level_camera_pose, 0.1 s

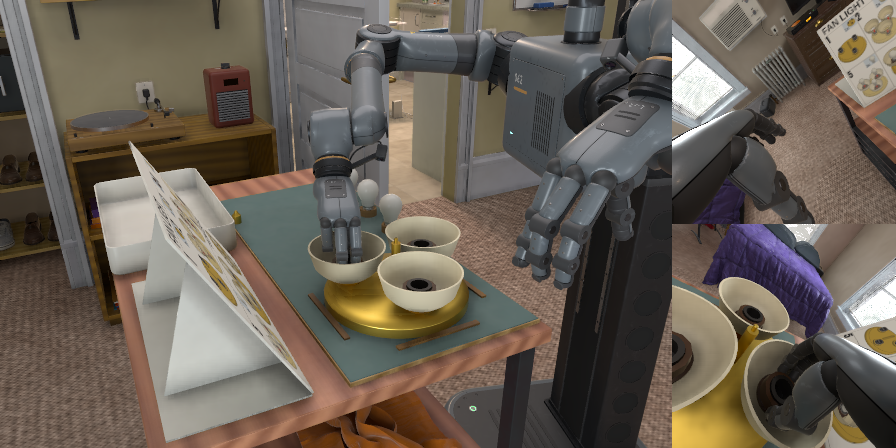R 4 443 838, 0 100 -5, 5 -5 -100, 44, tips 17 17 123, 26 77 124, 6 77 124, -13 40 60. L 218 241 473, 0 100 0, 88 0 48, 96, tips 17 13 122, 29 -106 123, 6 -107 125, -18 -107 121. Camera 518, -1 41 91, 100 3 0
R501611460500600495505495400044t500500500i500500500m500500500r500500500 L554560368500600500588500548096t500500500i500500500m500500500r500500500

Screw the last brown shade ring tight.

R501611460499600495479495402029t502519496i499489498m500491498r500501498
